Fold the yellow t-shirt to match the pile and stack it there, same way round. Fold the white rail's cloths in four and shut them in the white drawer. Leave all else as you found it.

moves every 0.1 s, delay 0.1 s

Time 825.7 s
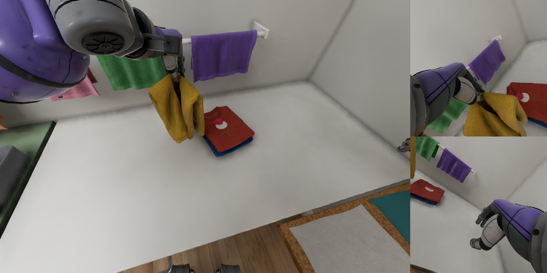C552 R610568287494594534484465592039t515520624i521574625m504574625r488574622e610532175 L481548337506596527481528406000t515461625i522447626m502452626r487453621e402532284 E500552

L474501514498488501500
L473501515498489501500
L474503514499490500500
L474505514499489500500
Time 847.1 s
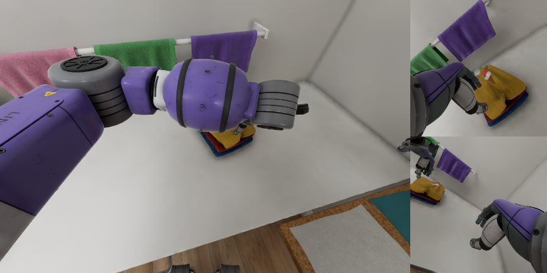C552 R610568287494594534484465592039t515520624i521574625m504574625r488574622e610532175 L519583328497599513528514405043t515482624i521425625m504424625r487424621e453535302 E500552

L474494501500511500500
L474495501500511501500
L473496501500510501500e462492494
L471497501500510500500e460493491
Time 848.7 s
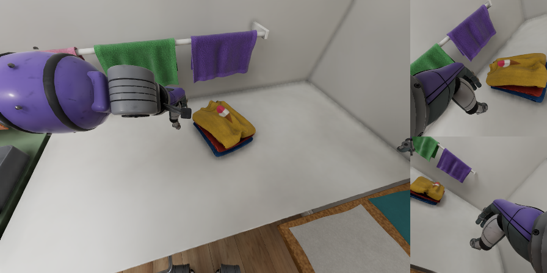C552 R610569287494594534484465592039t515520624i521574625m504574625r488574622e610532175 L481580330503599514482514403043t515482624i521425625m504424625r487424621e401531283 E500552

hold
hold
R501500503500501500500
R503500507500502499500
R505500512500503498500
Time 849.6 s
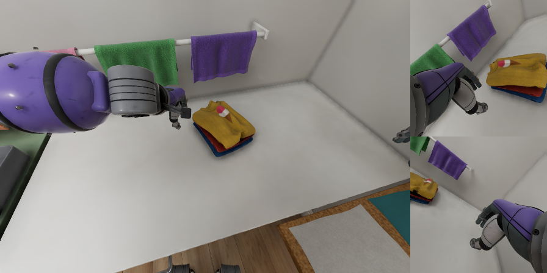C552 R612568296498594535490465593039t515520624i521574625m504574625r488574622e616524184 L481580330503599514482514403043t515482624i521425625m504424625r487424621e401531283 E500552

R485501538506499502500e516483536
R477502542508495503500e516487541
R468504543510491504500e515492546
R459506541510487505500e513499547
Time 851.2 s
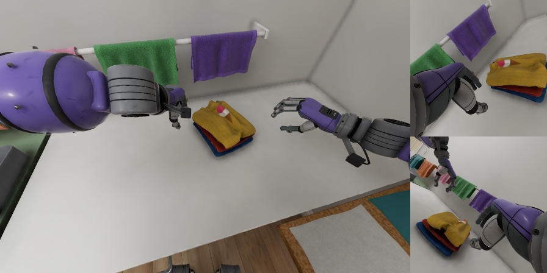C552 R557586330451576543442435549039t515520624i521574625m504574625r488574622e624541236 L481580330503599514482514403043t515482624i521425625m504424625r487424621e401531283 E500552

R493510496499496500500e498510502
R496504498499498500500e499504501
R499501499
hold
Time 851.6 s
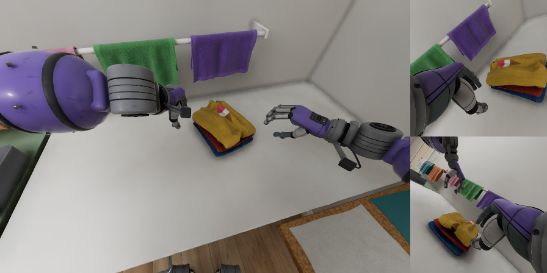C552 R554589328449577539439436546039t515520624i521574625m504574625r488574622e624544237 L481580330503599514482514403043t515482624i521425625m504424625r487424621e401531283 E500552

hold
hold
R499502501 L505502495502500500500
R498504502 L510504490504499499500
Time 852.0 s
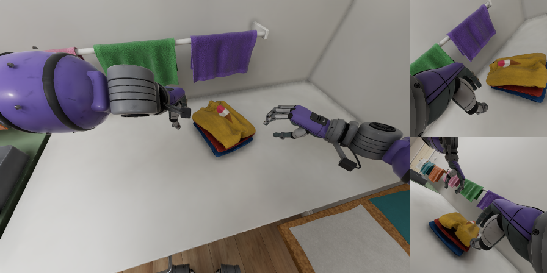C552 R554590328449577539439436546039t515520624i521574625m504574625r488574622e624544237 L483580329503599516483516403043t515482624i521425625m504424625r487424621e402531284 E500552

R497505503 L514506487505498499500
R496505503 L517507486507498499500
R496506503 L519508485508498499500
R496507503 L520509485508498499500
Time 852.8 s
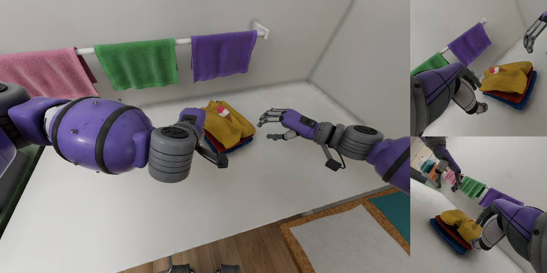C552 R550596331449577539439436546039t515520624i521574625m504574625r488574622e621549240 L500588319504592539490540409043t515482624i521425625m504424625r487424621e420544293 E500552

R494509504 L525515497509496499500
R495509504 L524515499509496499500e536518507
R495509504 L524516500509496500500
R495508504500501500500 L523516501509495500500
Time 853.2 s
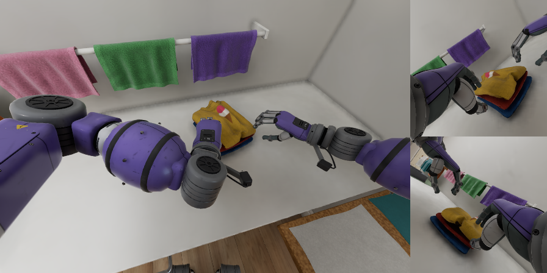C552 R548599332449577539439436546039t515520624i521574625m504574625r488574622e620553243 L509593319502587550495550413043t515482624i521425625m504424625r487424621e435552296 E500552

R495508504 L523517501508495500500
R496508503 L522517501507496500500
R497507503 L519514501506497500500
R496506502 L517513500506497499500e520521491
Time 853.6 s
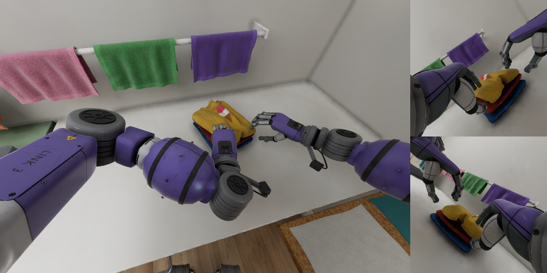C552 R546603334449577539439436547039t515520624i521574625m504574625r488574622e618556244 L519600320498580560501560420043t515482624i521425625m504424625r487424621e449560295 E500552

R497505502 L515512500505497499500e515525487
R498504502 L512511500504498500500e511523487
R498502501 L507506500503499500500e506513493
hold
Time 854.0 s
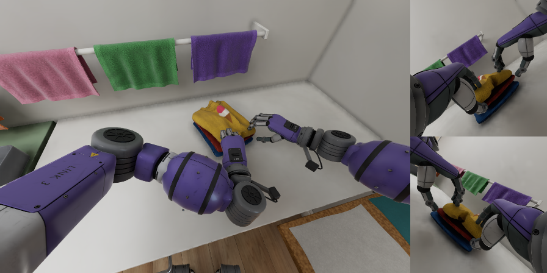C552 R545604335449577539439436547039t515520624i521574625m504574625r488574622e617557245 L523604320497577564504564423043t515482624i521425625m504424625r487424621e454569290 E500552

hold
hold
R499500501t500498500i500502500m500502500r500502500 L499500502t500501500i500499500m500499500r500499500
R498499503t500493500i500507500m500508500r500508500 L499500504t500507500i500493500m500493500r500493500e496504497
R497499504t500491500i500509500m500509500r500510500 L498499505i500492500e495506496
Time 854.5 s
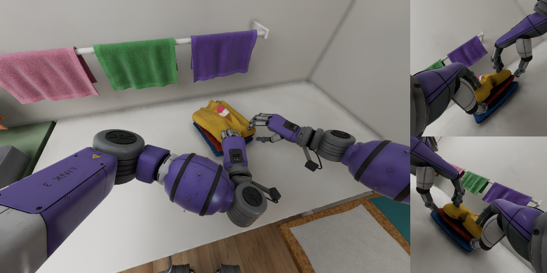C552 R545604335449577539439436547041t515519624i521575625m504575625r488575622e617557246 L523604321497577564504564423044t515483624i521424625m504424625r487423621e453569290 E500552

R496499504m500507500r500507500 L498499505t500506500m500494500r500494500e495506496
R495499504t500496500 L498499506m500498500e495505497
R495499504 L498499506e495504497
R495499505 L498500507e496504497
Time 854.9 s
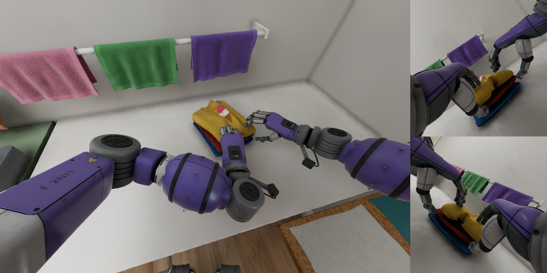C552 R543603337449577539439436547057t515511624i521583625m504583625r488584622e616558247 L522603323497577564504564423058t515489624i521417625m504417625r487416621e451571288 E500552

R495499505 L498500508e496504497
R494500505 L499500508e496505496
R494499505 L499499508e497505496
R494499505 L500500508e498504496
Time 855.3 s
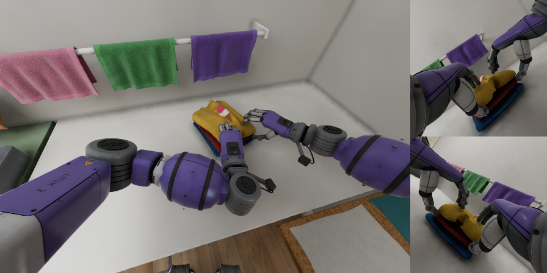C552 R540603339449577539439436547057t515511624i521583625m504583625r488584622e615558250 L521603327497577564504564423058t515490624i521417625m504417625r487416621e449574287 E500552

R494500504 L500500508e498504497
R494500504 L499500507
R494500504 L499500507
R495499504 L500499507
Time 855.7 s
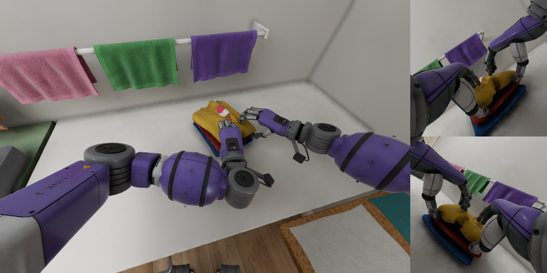C552 R538603341449577539439436547058t515510624i521583625m504583625r488584622e614559252 L521603329497577564504564423058t515490624i521417625m504417625r487416621e448574286 E500552

R495500504 L500500506
R496500503 L500500505
R496500502 L499500504
hold
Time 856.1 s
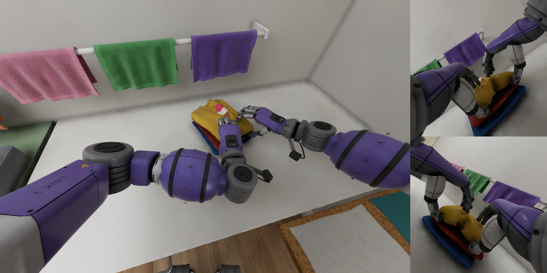C552 R536603342449577539439436547058t515510624i521583625m504583625r488584622e613559254 L521603332497577564504564423058t515490624i521417625m504417625r487416621e448574287 E500552

L500500501
hold
Lt500499500
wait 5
L500500500500500501500
Rt500502500i500498500m500499500r500499500 Lt500498500i500501500m500501500r500501500
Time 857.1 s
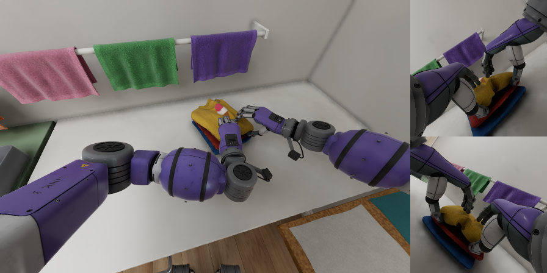C552 R536603342449577539439436547058t515510624i521583625m504583625r488584622e613559254 L521603332497577564504564423058t515490624i521417625m504417625r487416621e448574287 E500552

Rt500506500i500494500m500495500r500495500 Lt500494500i500505500m500505500r500505500
R501501500 L500501499
R501502500t500501500i500495500m500495500r500495500 Lt500495500i500505500m500505500r500505500
R501502499t500498500i500495500m500495500r500495500 L500502498t500496500i500505500m500505500r500505500
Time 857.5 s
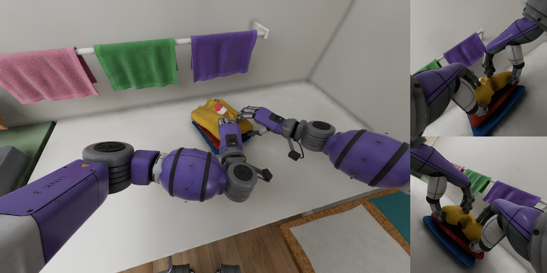C552 R536603342449577539439436547048t515515624i521577625m504578625r488579622e613560254 L521603332497577564503564423048t515485624i521422625m504422626r487421621e448574286 E500552

R501501499t500498500m500495500r500495500 Lt500496500i500505500m500505500r500505500
R502501499i500496500m500495500r500494500 L500501498t500496500i500505500m500505500r500505500
Ri500496500m500495500r500494500 L500501498t500496500i500505500m500505500r500505500
R501502499i500496500m500495500r500494500 L500502498t500496500i500505500m500505500r500505500
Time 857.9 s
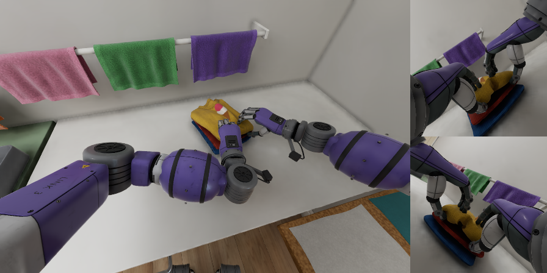C552 R537604342449577539439436547044t515513624i521572625m504572625r488571622e613560253 L521604331497577564503564423037t515480624i521428626m504428626r487427621e448574286 E500552

R501502499i500496500m500495500r500494500 Lt500496500i500505500m500505500r500505500
R501502499i500496500m500495500r500494500 L500501499t500496500i500506500m500505500r500505500
R501501499i500496500m500495500r500494500 L500501499t500496500i500506500m500506500r500505500
R501501499i500496500m500495500r500494500 L500502498t500496500i500506500m500506500r500505500
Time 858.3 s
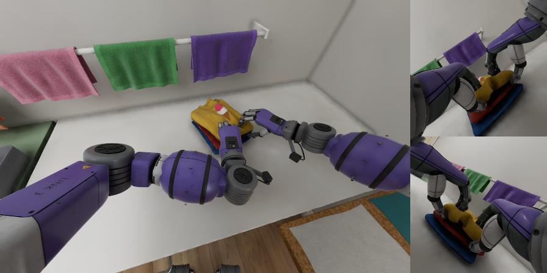C552 R537605342449577539439436546038t515513624i521567625m504565625r488564622e613560253 L521604331497577564503564423026t515476624i521435626m504435626r487434621e448575286 E500552

R501501499i500496500m500495500r500494500 L500502498t500495500i500506500m500506500r500505500
R502501499i500496500m500495500r500494500 Lt500495500i500506500m500506500r500505500
R502501499i500496500m500495500r500494499 L500501499t500495500i500506500m500506500r500505500
R501501499i500496500m500495500r500494499 L501501498t500495500i500507500m500506500r500505500
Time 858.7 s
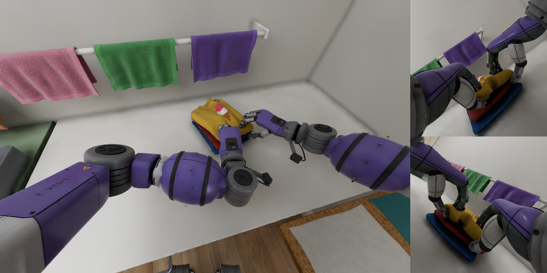C552 R538605341449577539439436547033t515513624i521562625m504559625r488556622e613560252 L521605330497577564503564423014t515470625i521442626m504442626r487440622e448575286 E500552

R501501499i500496500m500495500r500494500 L501502498t500495500i500507499m500506499r500505500
R501501499i500496500m500495500r500495500 L500502498t500494500i500508499m500507499r500505500
R501502499i500496500m500494500r500495500 Lt500494500i500507499m500507499r500505500
R501502499i500495500m500494499r500496500 L500501499t500493499i500507498m500507499r500505500
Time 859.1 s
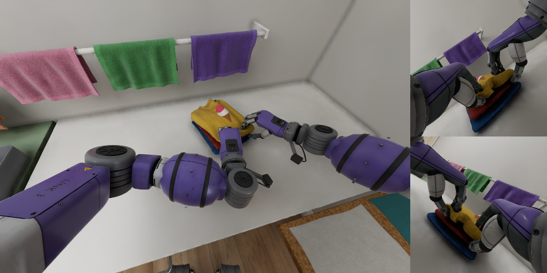C552 R538606341449577539439436546027t515513624i521556625m504552626r487549622e613560252 L521605329497577564503564423005t515467626i521448626m503447627r487447622e449576285 E500552

Ri500495500m500494499r500497500 L500502499i500505498m500504498r500507500
R501501500i500495500m500495499 Lt502477492i498514494m501508495
Ri500495500 Lt504464484i497522490m502512493
Ri500495499 L500501500t506458478i497526487m502515492
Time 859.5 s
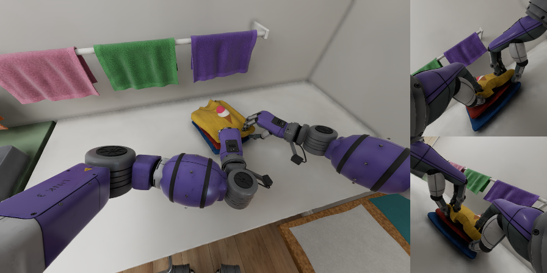C552 R539606341449577539439436546023t515513624i521552626m504549626r487547622e613561252 L521606329497577564503564424003t515465625i520448626m504447626r487451622e449576285 E500552

Rt500511500i500498499 Lr501502499
Rt502527496i499490496m501493497
Rt500510500i500497499m500498499 Li496526486
Rt500507501 Lt505459478i496527486
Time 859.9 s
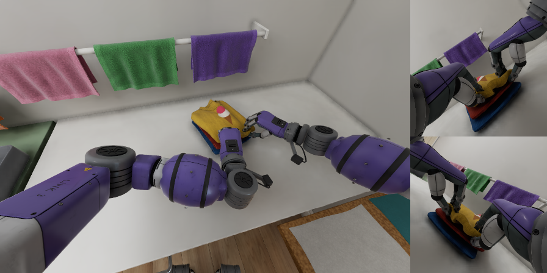C552 R539606341449577539439436546008t515526624i521549625m504548626r487547622e613561252 L521605329497576564503564424001t515464625i522448626m501448626r487451622e449576285 E500552

Rt501514498i499494498m500495498
Rt503530490i498485493m501491495
Rt505541481i497476488m502487493
Ri497476487
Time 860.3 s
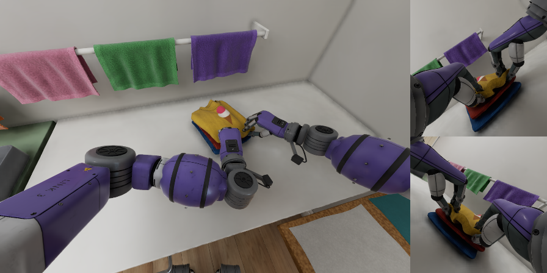C552 R539605341449577539439436546004t515530624i521549625m503548626r487547622e613561252 L521605329497576564503564424001t515464625i522448626m501448626r487451622e449576285 E500552

Rt505539482
Rm502487492
Rt505540481
Rm502486492
R500502500500499500500
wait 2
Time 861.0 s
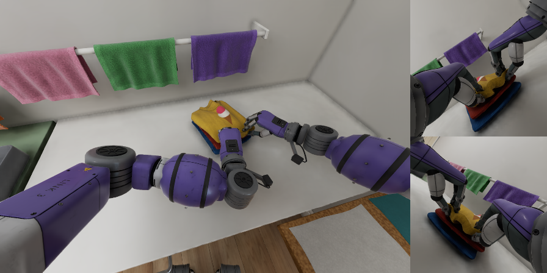C552 R538605341448576539439435546003t515531624i521549625m503549626r487548622e613561252 L521605329497576564503564424001t515464625i522448626m501448626r487451622e449576285 E500552

R500498500 L499499500
R500495501500501500500 L497496500499499500500
R501492501 L496493501
R501490501500501500500 L495490501500499499500
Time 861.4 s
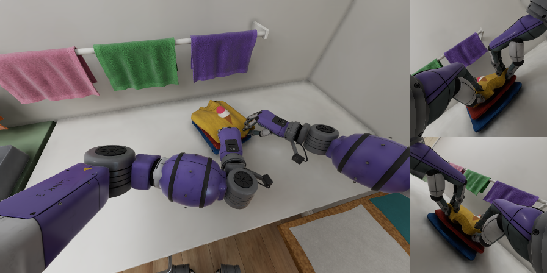C552 R538604341449576539439435546003t515531624i521549625m503549626r487548622e614559251 L521604329496577564504564423001t515464625i522448626m501448626r487451622e448575285 E500552

R500488502 L495488501500499499500e497493504
R500487503499501500500 L495488502500498500500e498493505
R500486504 L494488503500498500500e498494504
R500487504499502500500 L494488503499497500500
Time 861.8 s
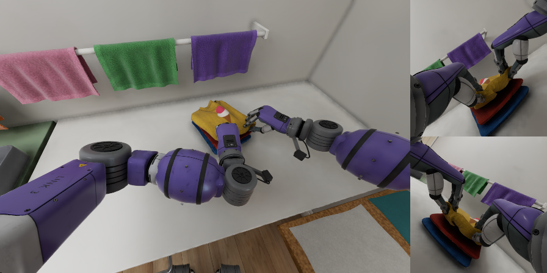C552 R539599342449577539440436547003t515531624i521549625m503549626r487548622e615556252 L518600330496577564506564423001t515464625i522448626m501449626r487452622e446573287 E500552

R500486505500502499500 L494486503499497500500
R500486506500502499500 L494486503499497500500
R500486507499502499500 L493487504499497500500
R501487507499502499500 L493487504499497500500
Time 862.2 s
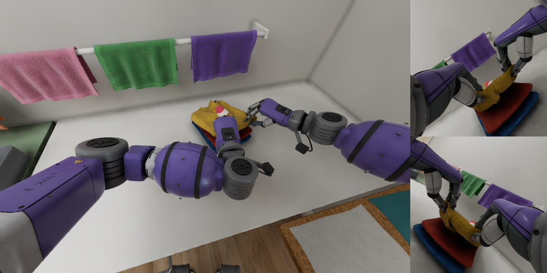C552 R538593344451578540440437550003t515531624i522550625m503549626r487548622e616551255 L516593331493578562509563423001t515464625i522448626m501449626r487452622e446571288 E500552

R501487508500502499500 L493487504499497501500
R502488509500502499500i496475487 L493489504499497501500
R502489509500502499500 L493490505e498493505
R503490509500502499500 L493491504499497500500e497493504
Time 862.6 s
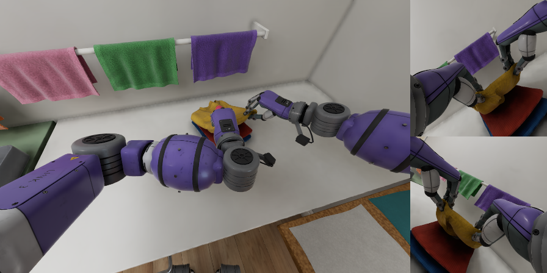C552 R537588346452578540441438551003t515531624i522550626m503549626r487548622e616547257 L514588333492579561511562422001t516464625i522448626m501449626r487452622e445569290 E500552

R503492509500502499500 L493492503
R504493508 L494493503
R504497506 L495497502500498501500
hold
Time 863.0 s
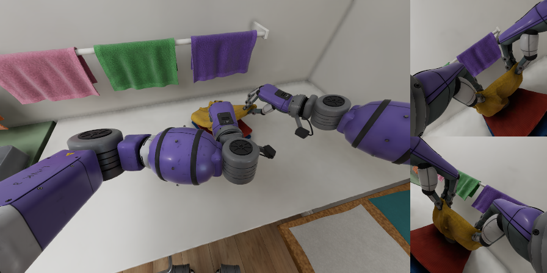C552 R537585349453579540441438552003t515531624i522550625m503549626r487548622e616544259 L513585335491579561513561422001t516464625i522448626m501449626r487452622e445567291 E500552

Rt505539481 L497501499
hold
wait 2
R504496504 L496498502499499501500
R502493506500501499500 L496495504
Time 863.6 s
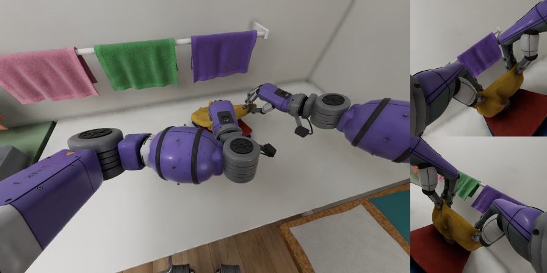C552 R537585349453579540441438552003t515531624i522550625m503549626r487548622e616544260 L513585335490579561514562422001t516464625i522448626m501449626r487452622e445567291 E500552

R500491507500501498500 L496492505498499500500
R499490507499501498500 L496491506
R498489507 L495490507498500501500
R497488507499501499500 L495489508498500501500m504514493
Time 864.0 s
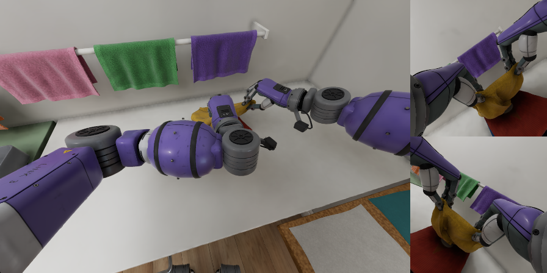C552 R535581351454580539440440553003t515531624i522549625m503549626r487548622e615539263 L512581338490580559514560421001t516464625i522448626m501449626r487452622e445565292 E500552

R497487508499501498500 L496488509498500500500
R496486509 L496487509
R496485510499500498500 L495486509498499500500e497489506
R496485510499500498500 L495485510m503514492
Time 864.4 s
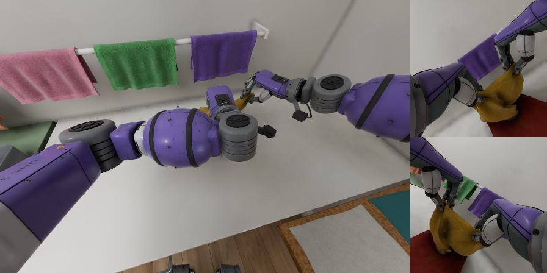C552 R533576354456581539440441554003t515531624i522549625m503549626r487548622e613532267 L511576341491581557514558420001t516464625i522448626m502449626r487452622e444562294 E500552

R495483510499500498500 L494484510498500500500
R495483510499500498500 L493483510498500500500
R494483511499500498500 L493484510498500500500t504459478
R495483512 L493484510498500500500
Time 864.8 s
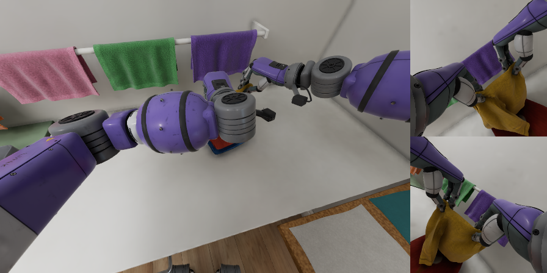C552 R531569358458583537438444555003t515531624i522549625m503549626r487548622e610523271 L508569345491583555514556418001t516464625i522448626m505449627r487452622e442557295 E500552

R495483511499500499500 L492483510498500500500
R495483511498500498500 L492483510498500500500
R495483511498500498500 L493483510498500500500e496487504
R495483511499500498500 L493484510498499500500e496487504
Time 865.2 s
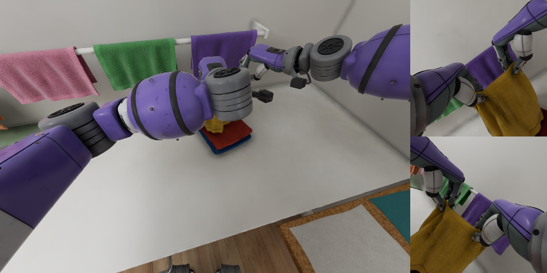C552 R528561363460585535437447557003t515531624i522549625m503549626r487548622e606515275 L506561349491585552514553416001t517464625i522448626m505449627r487452622e440553297 E500552

R495484510499500498500 L493484510498499500500
R496484510499500498500 L494484510498500499500
R496484510499500498500 L494485509498500499500
R496485509t505540481 L494486509498500500500
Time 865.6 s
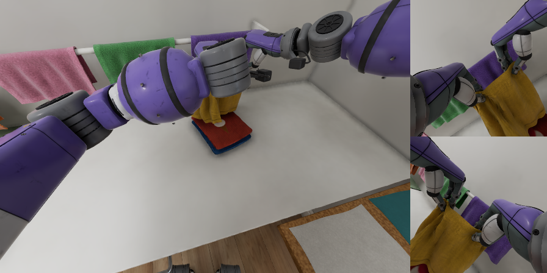C552 R526555366462586534436449557003t515531624i522549625m503549626r487548622e601509278 L504555353492586550515550415001t517464625i522448626m505449627r487452622e440549298 E500552

R496486508499500499500 L494487508498500500500
R497487508498500499500 L494488507498500500500
R497489508499501498500 L495488507
R497490507499501498500 L496490506499500500500
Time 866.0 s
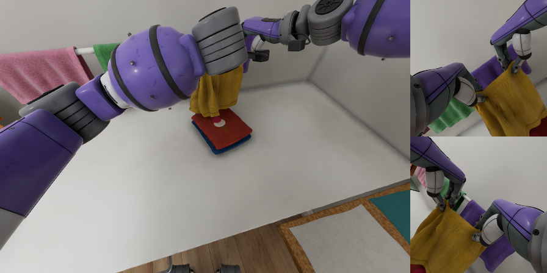C552 R524549369464587532435452559003t515531624i522549625m503549626r487548622e597504280 L501549356492588547515548414001t517464625i522448626m505449627r487452622e439546299 E500552

R498490506 L496491506499499500500
R499492505 L496492505499499500500
R500495504 L498495503499500500500
R500498502
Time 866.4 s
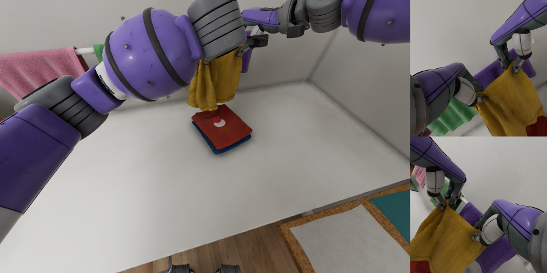C552 R523546371464588531435453559003t515531624i522549625m503549626r487548622e595502281 L501546358492588546515547413001t517464625i522448626m505449627r487452622e439544299 E500552

hold
hold
hold
hold
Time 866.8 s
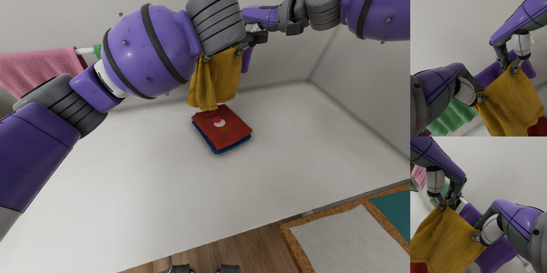C552 R523546371465588532435453559003t515531624i522549625m503549626r487548622e595502281 L501546358493588546515547413001t517464625i522448626m505449627r487452622e439544299 E500552

hold
hold
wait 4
R500501503501500500500 L497502502501499501500
R499503505502500502500 L496503504503499501500
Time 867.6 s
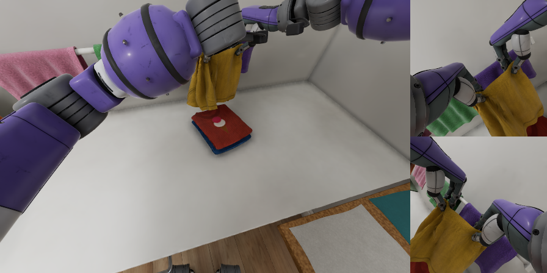C552 R522546372464588532435452559003t515531624i522549625m503549626r487548622e595502281 L500546359492588547515548414001t517464625i522448626m505449627r487452622e439544299 E500552

R498505506503500503500 L495505505504499501500
R498505507503500504500 L495506506505499501500
R497506507504500504500 L495506506506499501500e493501498
R497507508505500504500 L494507507506499502500
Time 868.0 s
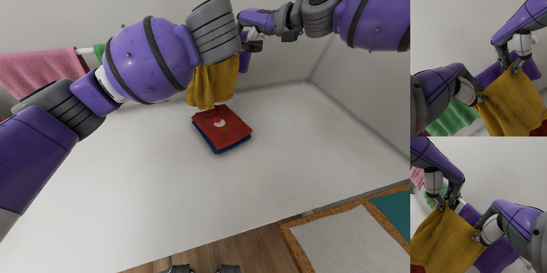C552 R520548374459584536438445556003t515531624i522549625m503549626r487548622e595509283 L498549362490584554516555418001t517464625i522448626m505449627r487452622e437545298 E500552

R497508508505500505500 L494508508506498502500
R497510509505500505500 L494510508507498501500
R497510509505500505500 L494510508508498501500
R497511509505500506500 L494512508508498502500
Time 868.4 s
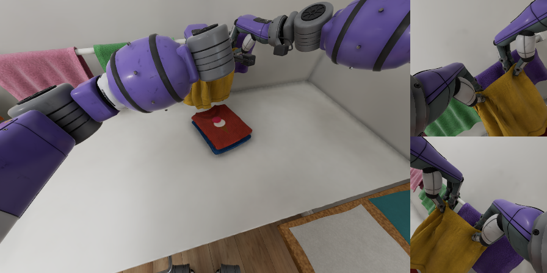C552 R518552378453578542442437552003t515531624i522549625m503549627r487548622e596519285 L496552365487578562516563424001t517464625i522448626m505449627r487452622e435548297 E500552

R498511509505500506500 L494511508507498502500
R498513508505499506500 L495513507507498502500
R498512508505499505500 L495512507507498502500
R499513507505499505500 L495512506506498502500
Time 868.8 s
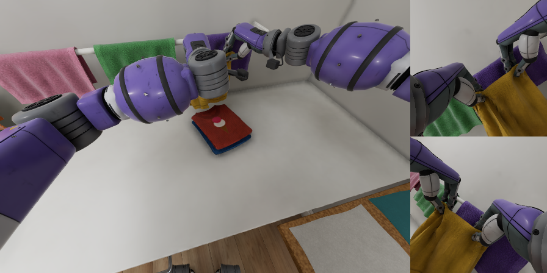C552 R516556381447572545446430547003t515531624i522550625m503549627r487548622e594533286 L494556368484572568516570430001t517464625i522448626m505448627r487452622e434551296 E500552

R499511506504499504500 L496512505505498501500
R500512506504500504500 L497512504505499501500
R500510506504500504500 L497510504505499502500
R500509504503500503500 L496509504504498502500
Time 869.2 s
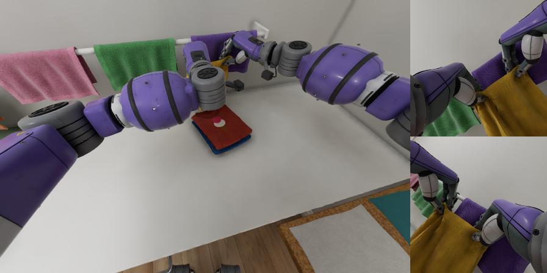C552 R515560383442566548450425542003t515532624i522550626m503549627r487548622e592543287 L493560370481566573516575436001t517464625i522448626m505448627r487452622e434554295 E500552

R501505503 L498505502
L499502500501500500500
hold
hold
